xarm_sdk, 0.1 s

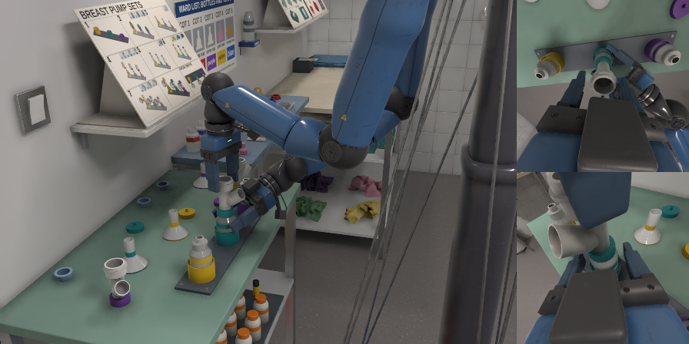R 467 77 887, 57 72 -39, 79 -62 1, 72. L 469 80 992, 0 -1 -100, -30 -95 1, 62. Base. Camera 44 1126 1485, 28 -88 -39, -95 -30 -2
right.set_servo_cartesian([467.2, 77.2, 886.7, 179.2, -67.3, 52.6])
right.set_gripper_position(649)
left.set_servo_cartesian([469.1, 79.5, 991.7, 179.4, -0.2, -17.7])
left.set_gripper_position(558)
base.move(0.0, 0.0, 0.0)

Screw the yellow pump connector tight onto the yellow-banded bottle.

right.set_servo_cartesian([464.0, 73.0, 889.5, 179.2, -67.3, 52.6])
left.set_servo_cartesian([469.7, 80.0, 997.7, 179.4, -0.2, -17.6])
base.move(-0.1, 0.1, 0.0)
